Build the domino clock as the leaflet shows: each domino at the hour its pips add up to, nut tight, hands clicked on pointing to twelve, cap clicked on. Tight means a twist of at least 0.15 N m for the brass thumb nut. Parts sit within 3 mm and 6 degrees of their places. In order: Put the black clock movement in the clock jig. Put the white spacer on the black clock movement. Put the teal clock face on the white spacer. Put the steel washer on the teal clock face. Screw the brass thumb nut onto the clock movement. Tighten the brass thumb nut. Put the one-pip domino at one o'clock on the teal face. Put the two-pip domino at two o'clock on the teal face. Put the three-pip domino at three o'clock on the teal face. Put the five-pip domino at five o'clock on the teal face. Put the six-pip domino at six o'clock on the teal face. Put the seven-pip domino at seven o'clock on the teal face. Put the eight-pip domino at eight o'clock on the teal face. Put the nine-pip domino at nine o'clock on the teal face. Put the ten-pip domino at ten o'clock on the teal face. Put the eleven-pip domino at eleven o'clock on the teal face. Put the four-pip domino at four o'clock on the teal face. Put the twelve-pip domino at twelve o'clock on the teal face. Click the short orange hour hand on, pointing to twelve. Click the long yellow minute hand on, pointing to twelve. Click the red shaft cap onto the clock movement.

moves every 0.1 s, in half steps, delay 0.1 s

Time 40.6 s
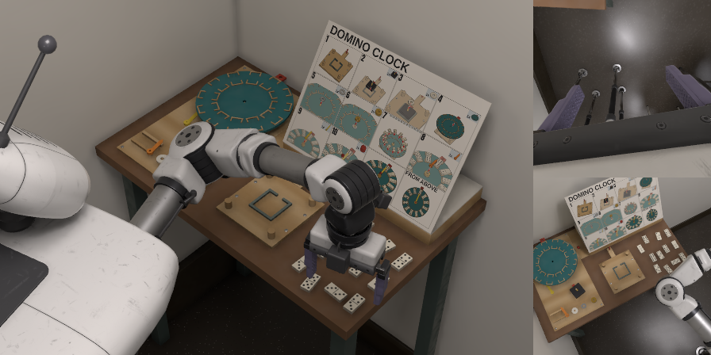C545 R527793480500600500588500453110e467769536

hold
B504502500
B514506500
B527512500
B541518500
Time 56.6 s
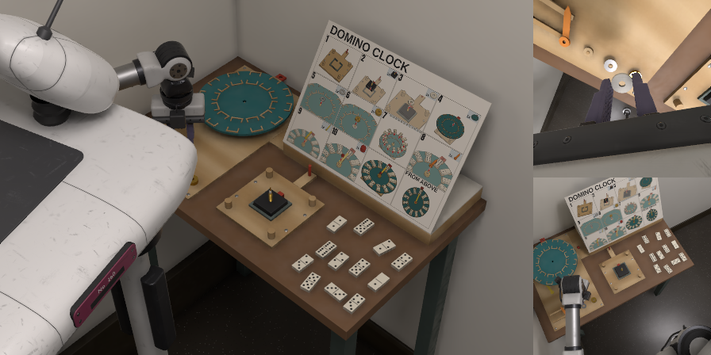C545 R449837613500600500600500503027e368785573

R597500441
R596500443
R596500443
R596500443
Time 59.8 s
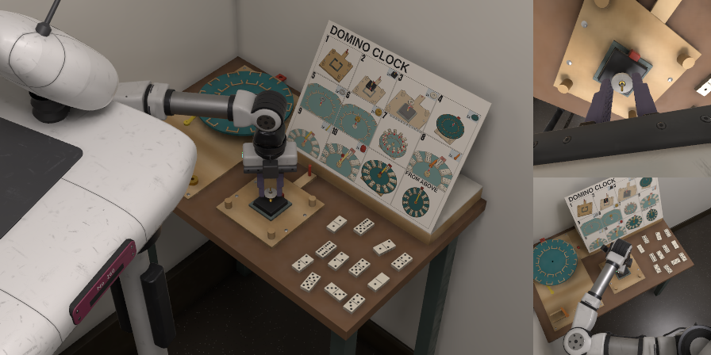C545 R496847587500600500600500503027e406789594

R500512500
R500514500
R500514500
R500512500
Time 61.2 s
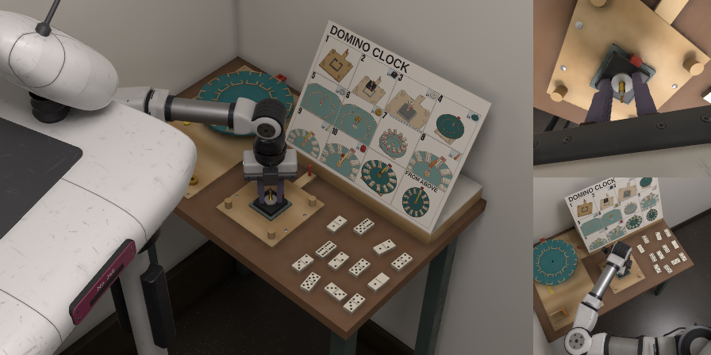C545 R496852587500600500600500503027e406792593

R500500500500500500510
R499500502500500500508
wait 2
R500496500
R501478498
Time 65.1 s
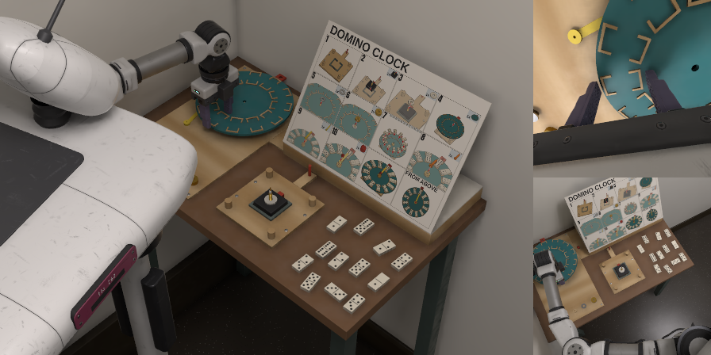C545 R464851653500600500569500573061e399789592

R500500500500500500460
R500502500500500500490
R500502500500500500490
R500492500500500500490
R500476500
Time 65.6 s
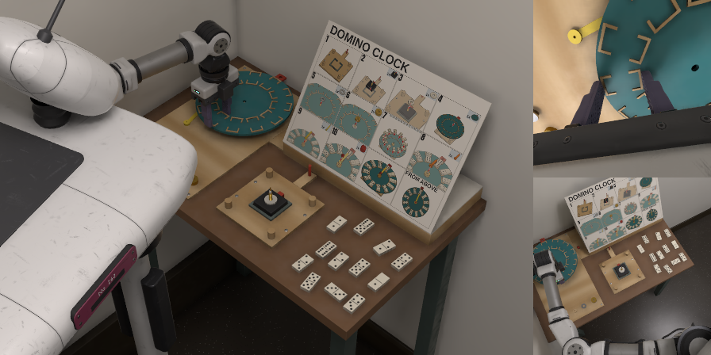C545 R464851653500600500569500573051e399789592

R500452500
R497428497
R483424482
R462442463
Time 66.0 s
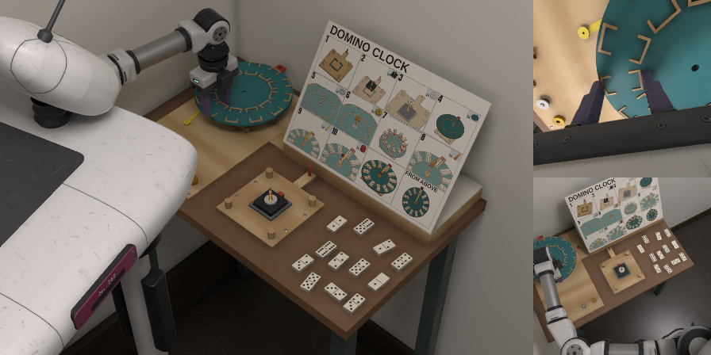C545 R463841653500600500569500573051e399785592

R442468444
R433486434
R432496430
R432500430
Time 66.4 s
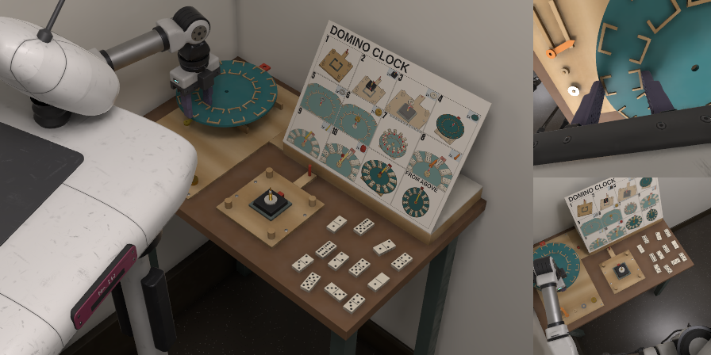C545 R452835641500600500569500573051e385781586

R440500426e426510449
R448500420
R465502413
R483500408
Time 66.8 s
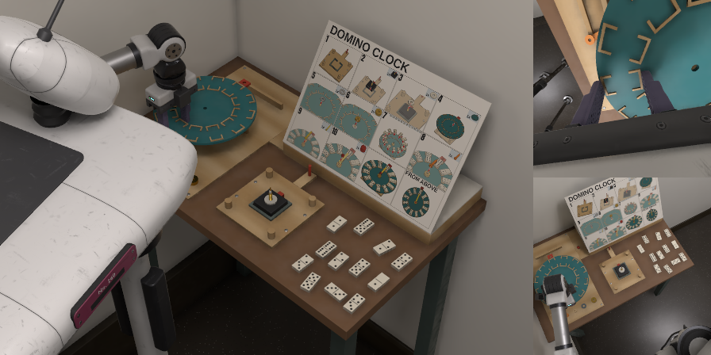C545 R441835626500600500569500573051e370782575

R508500408
R530500413
R550500417
R560500423
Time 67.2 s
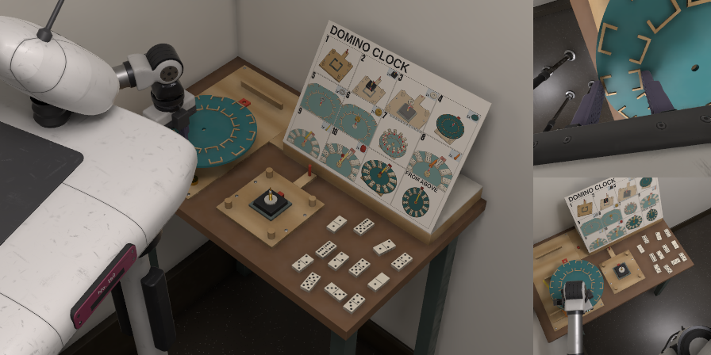C545 R444835608500600500569500573051e363782569

R565498428
R566500431
R566498431e541506536
R567500429e549504537
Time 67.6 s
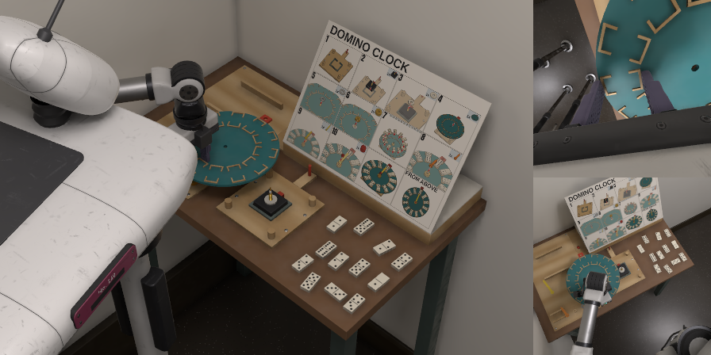C545 R457835594500600500569501573051e369781574

R566498431e554500540
R567500429
R566496431
R564504432
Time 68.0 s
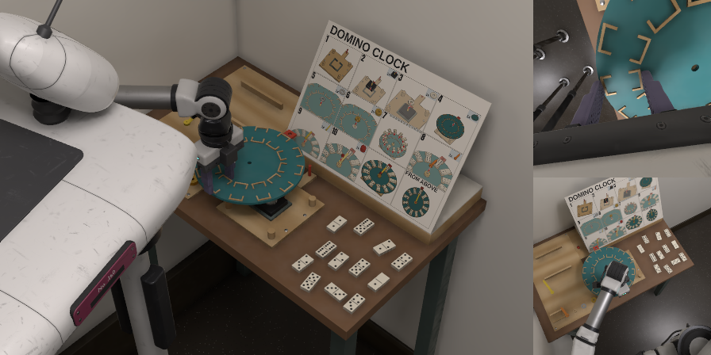C545 R470835580499600500569501573051e380781582

R552506447
R534518467
R516520484
R504512495
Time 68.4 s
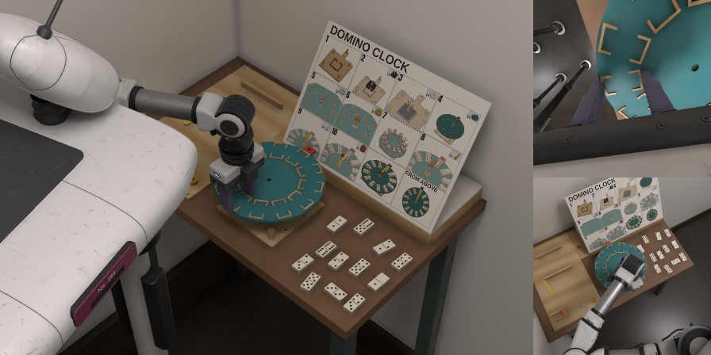C545 R480838571500600499569501573051e392781589

R500502500503500499500
hold
hold
R500508500
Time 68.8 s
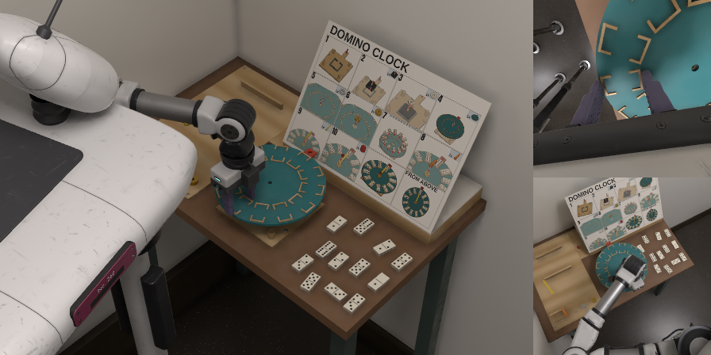C545 R480839570500600500569500573051e392781589

R500518500
R500524500
R500522500501500498500
R500514500
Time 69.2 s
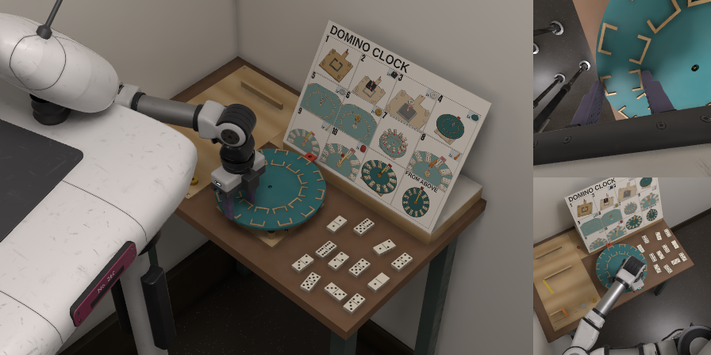C545 R480842570500600500569500573051e392783589

hold
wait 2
R502500501
R502504501
R502508501
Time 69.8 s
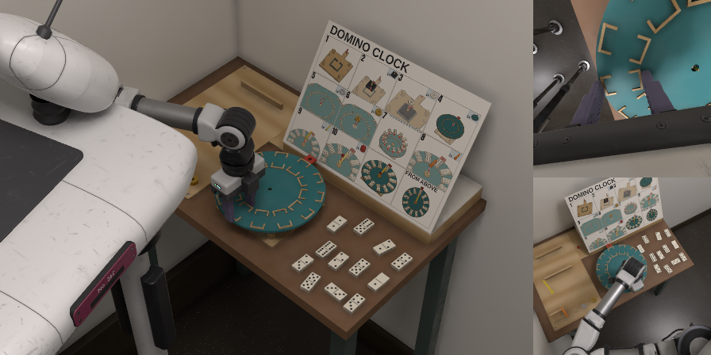C545 R480844570500600500569500573051e392784589

R500510500
R500510500
R500510500
R500510500
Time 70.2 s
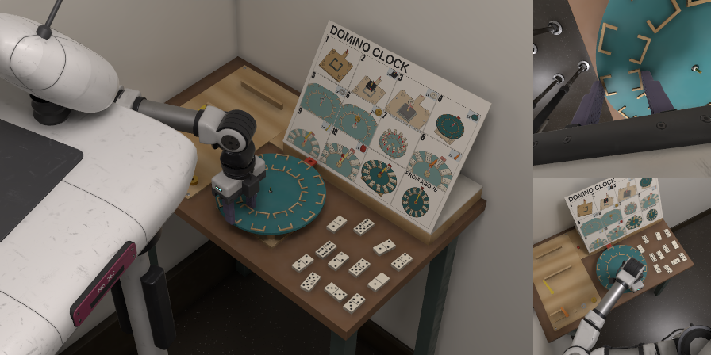C545 R480846570500600500569500573051e392785589

R500512500
R500512500
R500512500
R500510500
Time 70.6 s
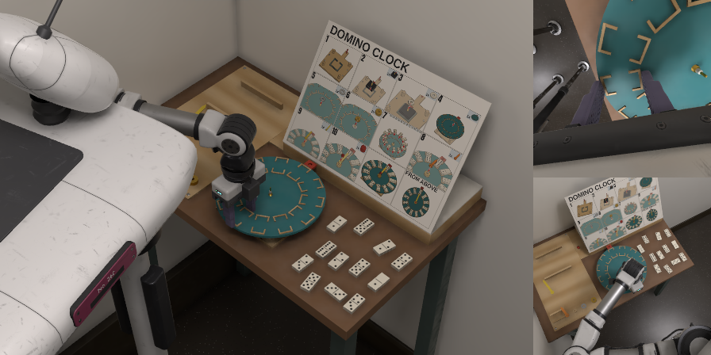C545 R480848570500600500569500573051e392786589

R500510500
hold
R500498500
hold
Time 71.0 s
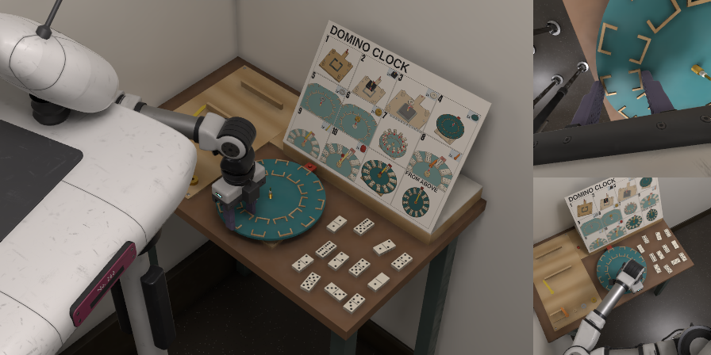C545 R480850570500600500569500573051e392787589

hold
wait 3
R500500500500500500510
R499500502500500500507
hold
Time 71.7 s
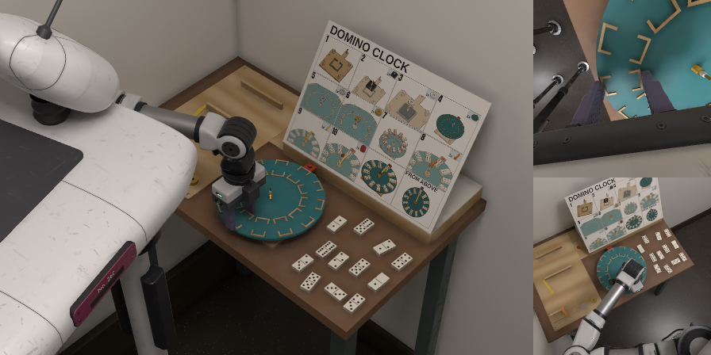C545 R480850570500600500569500573051e392787589

hold
hold
R497486501
R494466506500500500478
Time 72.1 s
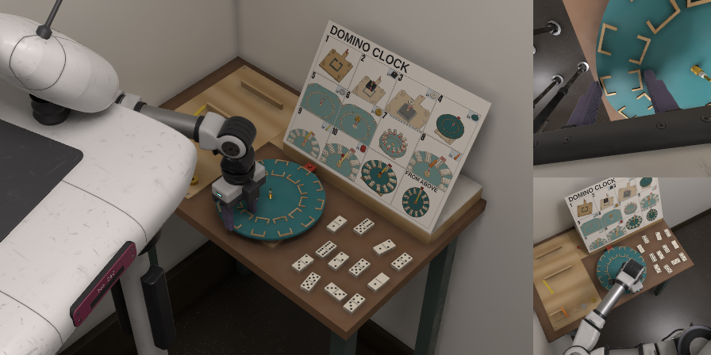C545 R480850570500600500569500573058e392787589

R476456528500504500500
R455460555500510500500
R435474578500512500500
R428488586500514500500
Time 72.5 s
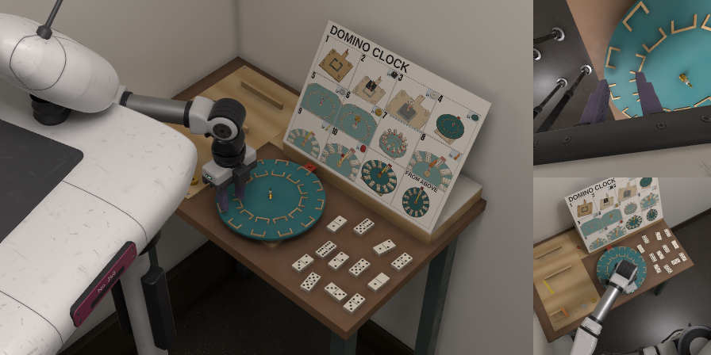C545 R474842578500600500572500570036e386782586

R426498588500514500500e430504455
R426500588500514500500
R426500588500514500500
R426500588502516501500
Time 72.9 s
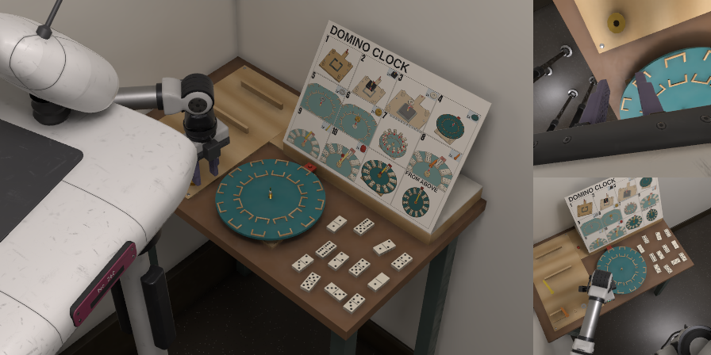C545 R458841595501600500578500562036e372782577

R426506586501516503500
R430512582499514502500
R446524565500510500500
R469538538
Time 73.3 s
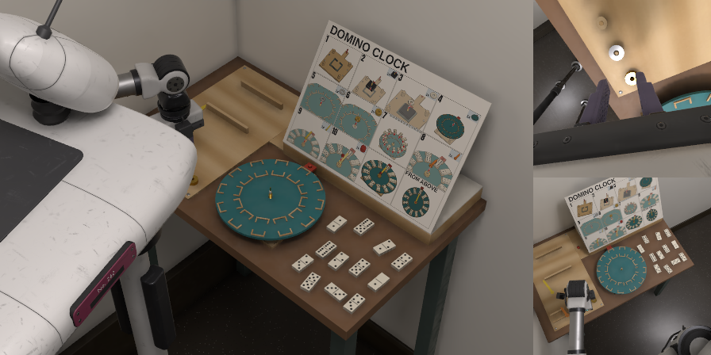C545 R444843612500600499584500554036e365782571

R489534515502502501500
R497518503
hold
R501500498
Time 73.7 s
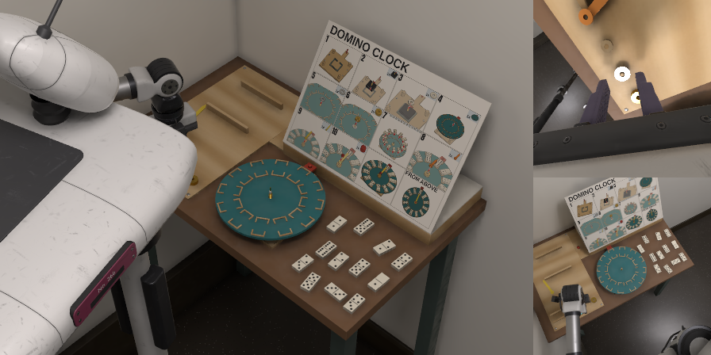C545 R441848615500600500585500553036e364784570

hold
hold
R502512501
R502526501
R500534500e504524501
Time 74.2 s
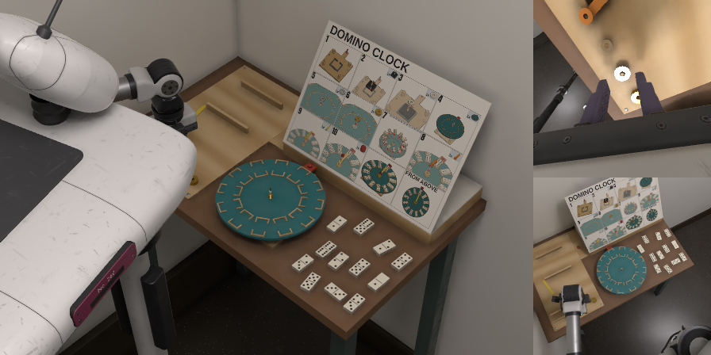C545 R441848615500600500585500553036e364785570

R499532502
R500522500
R500512500
hold
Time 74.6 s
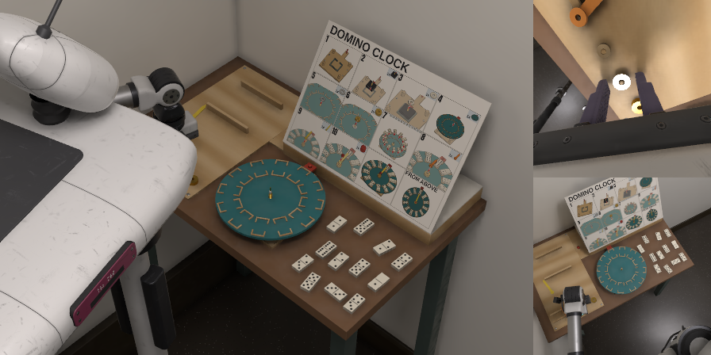C545 R441855615500600500585500553036e364788570

hold
R500500500500500500464
hold
hold
hold
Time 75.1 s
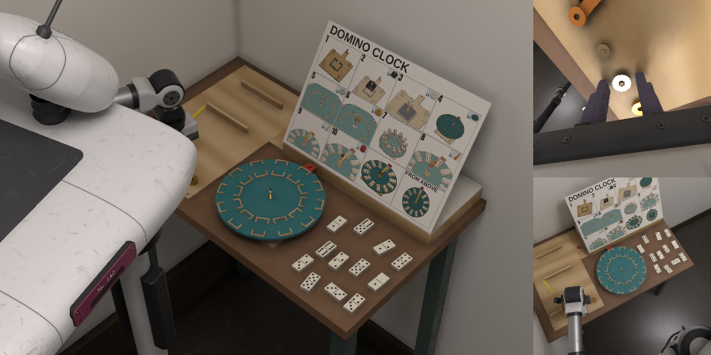C545 R441855615500600500585500553029e364789570

hold
hold
R500496500
R500480500
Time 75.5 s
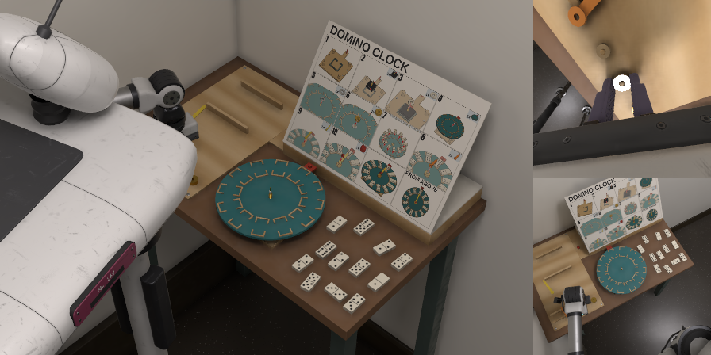C545 R441855615500600500585500553021e364789570

R500456500
R508428496
R523412488
R551430472
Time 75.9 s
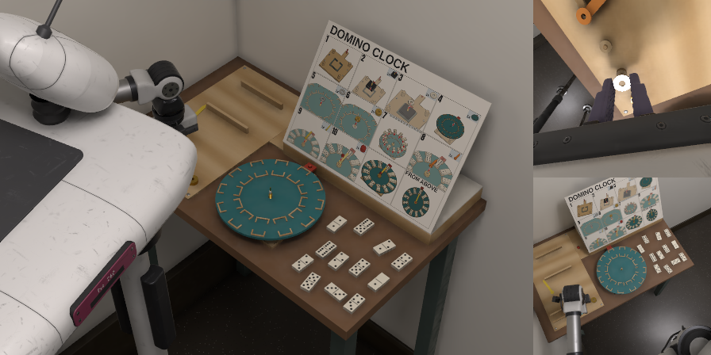C545 R442847615500600500585500553021e364784570

R579460458
R596484449
R599494448e566502550
R599500448
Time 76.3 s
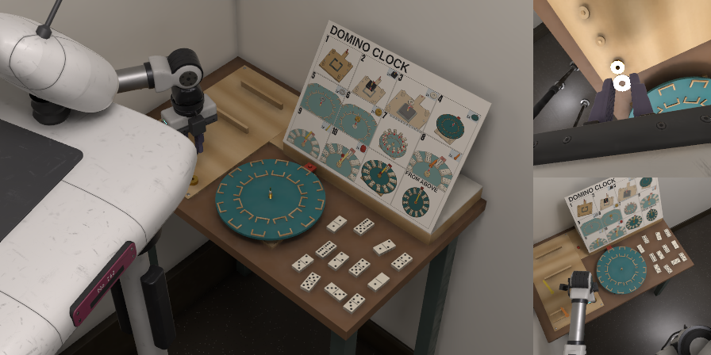C545 R455837608500600500585500553021e372779577

R599502446
R599500446
R599500446
R599500448
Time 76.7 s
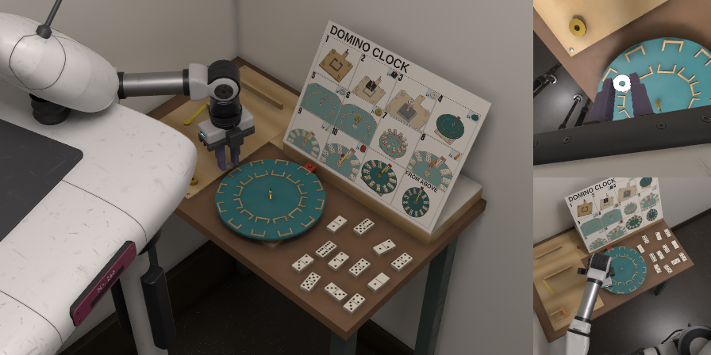C545 R475837597500600500585500553021e387779586

R594502450
R570512464
R541522477
R518520491
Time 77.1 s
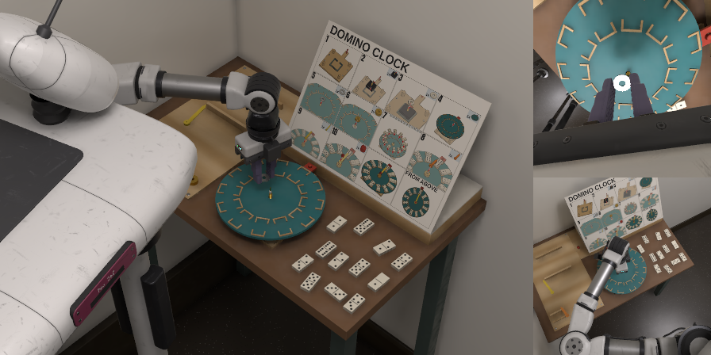C545 R494838588500600500585500553021e405778593

hold
hold
hold
R497500501
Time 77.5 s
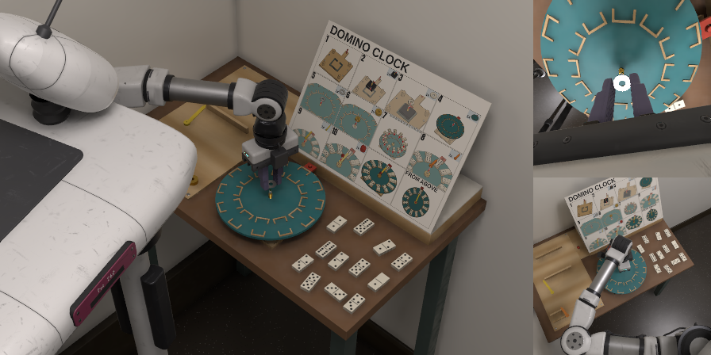C545 R496840587500600500585500553021e407780594

R497504501
R498508499
R498510499
R500512500
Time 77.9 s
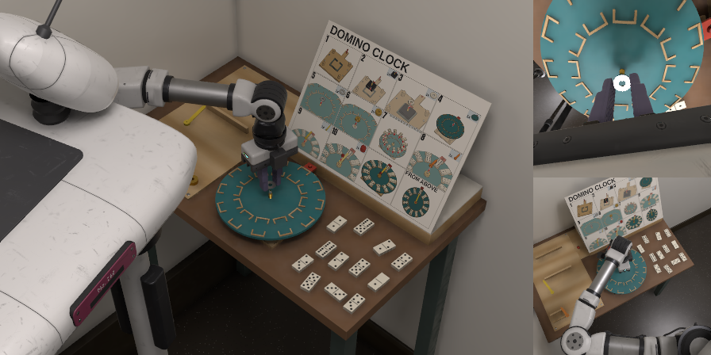C545 R496841587500600500585500553021e406780594

R500512500
R500512500
R500512500
R500512500
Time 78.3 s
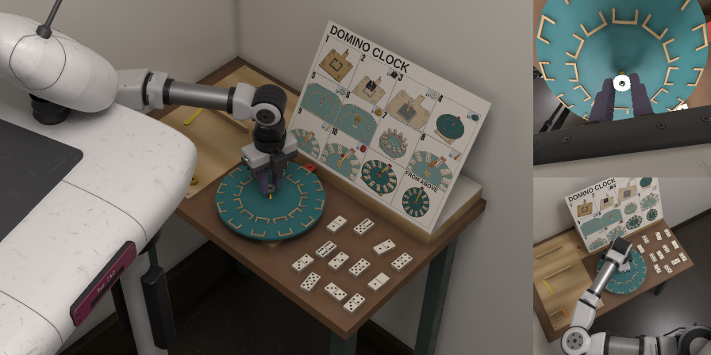C545 R496844587500600500585500553021e406781594

R500512500
R500512500
R500510500500486500500e500512500
R500506500500472500500e500510500
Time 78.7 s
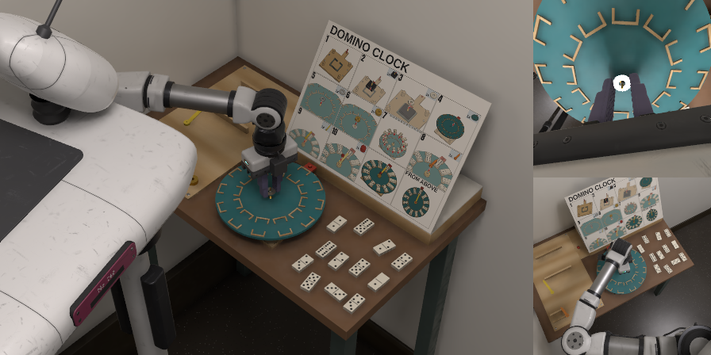C545 R496846587500600500585500553021e407782594

R500502500500462500500
R500500500500460500500
R500502500500460500500
R500504500500462500500
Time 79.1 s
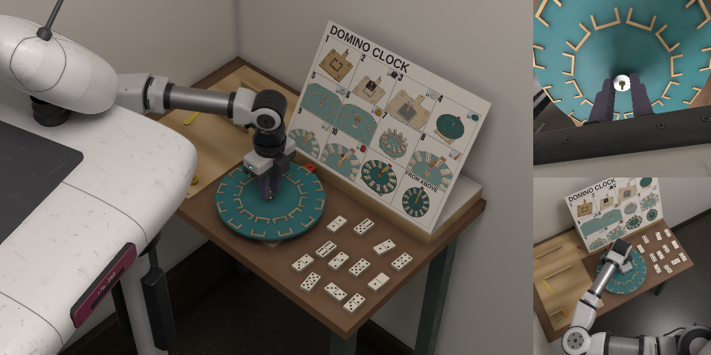C545 R496847587500600500568500573021e407783594

R500508500500474500500
R500510500
R500512500
R500512500
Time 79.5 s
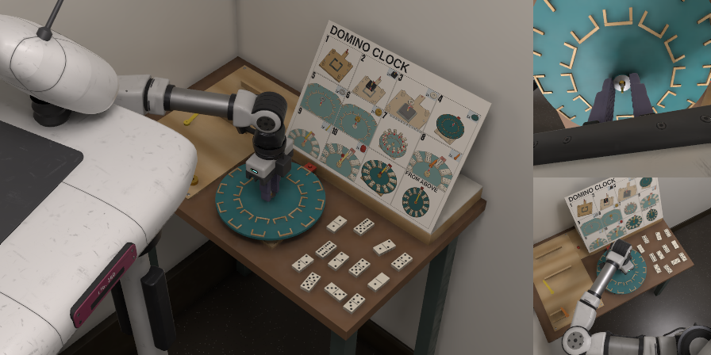C545 R496848587500600500556500583021e407784594

R500512500
R500508500
hold
hold
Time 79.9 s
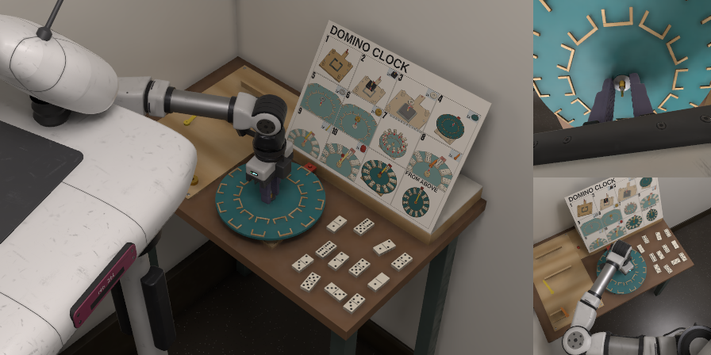C545 R496850587500600500556500583021e407785594

R500504500500500500510
hold
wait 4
R499494502
R499474502
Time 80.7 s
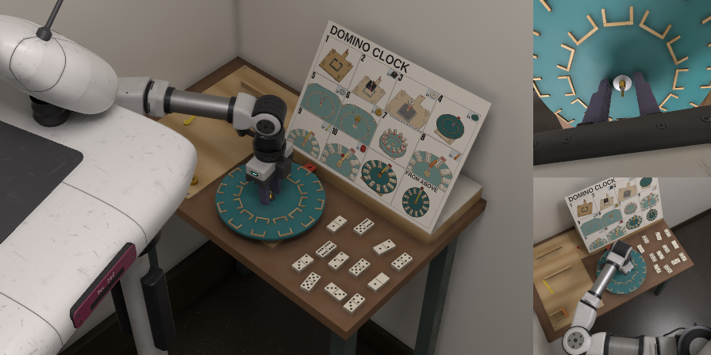C545 R496850587500600500556500583031e407785594

R489452507500488500504
R466440514500464500500e461478490
R439448527500438500500
R419472537500416500500
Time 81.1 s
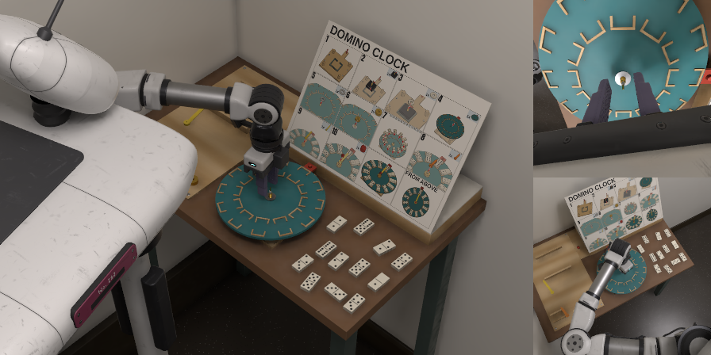C545 R493842588500600500548500588031e403781593

R406492544500402500500
R401500546500398500500
R401500546500398500500
R401500546500398500500e419502451
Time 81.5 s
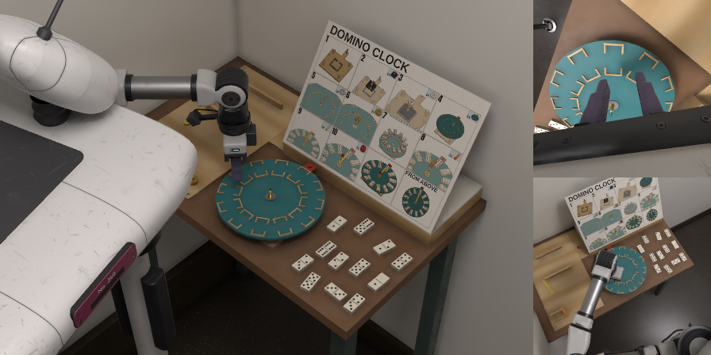C545 R475838596501600500486500599035e386779586

R406510544499402502500
R416530540499410502500
R436550530500432500500
R465554516500462500500
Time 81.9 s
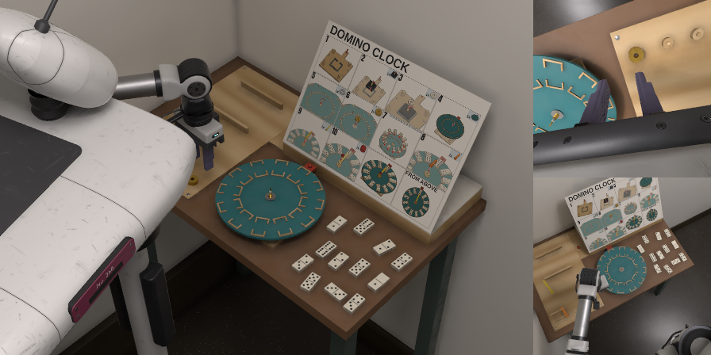C545 R456841604500600500427500568035e371781576

R487542506
R497522501
R500508500502500501500
hold
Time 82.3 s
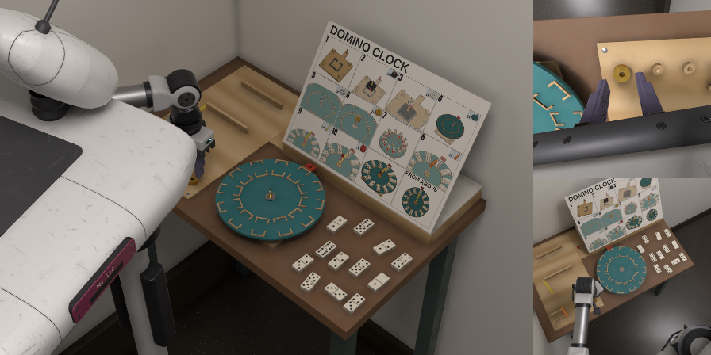C545 R451849606500600500417500555035e368785574

hold
R502512501
R500524500
R500534500
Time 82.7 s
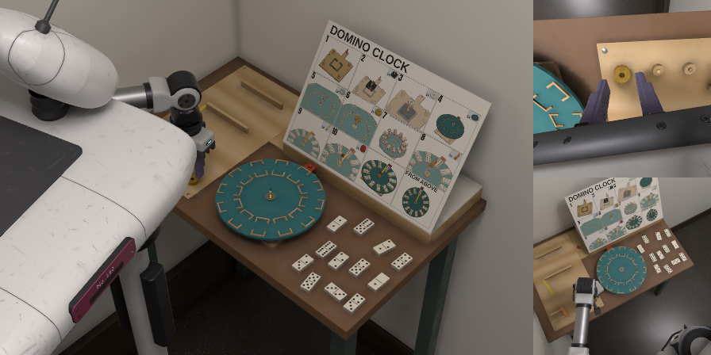C545 R451850606500600500416500555035e368785574

R499532502
R500522500
R500512500500500500465
hold
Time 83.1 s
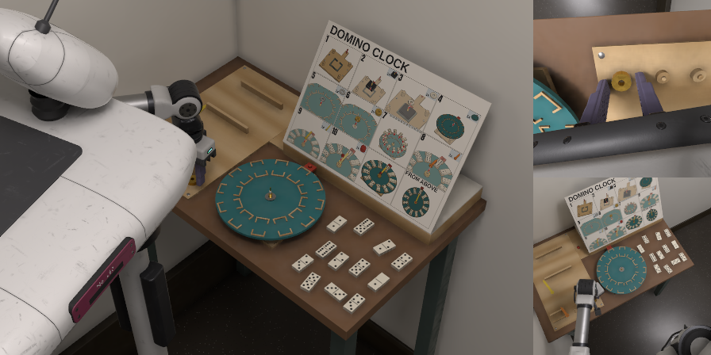C545 R451856607500600500416500555035e369788574

hold
hold
hold
hold
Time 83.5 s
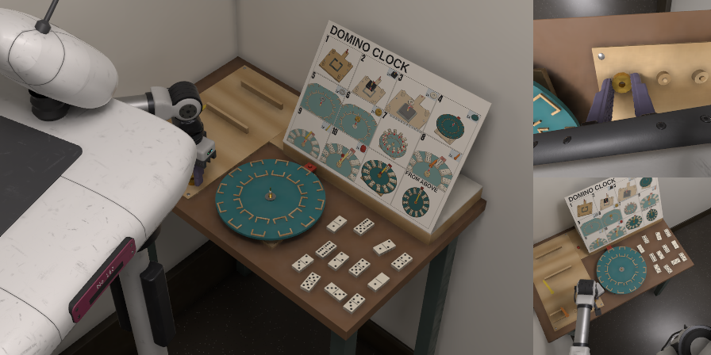C545 R451857607500600500416500555024e369788574

R500496500
R500476500
R501450498
R505420497500494500500
R517404493500482500500
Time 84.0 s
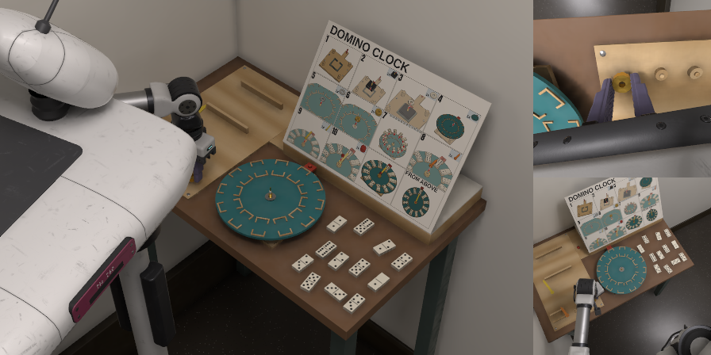C545 R452852606500600500416500555023e368785574

R547422479498450499500
R577456464498416499500
R596484455500396500500e570496552
R599494454500392500500
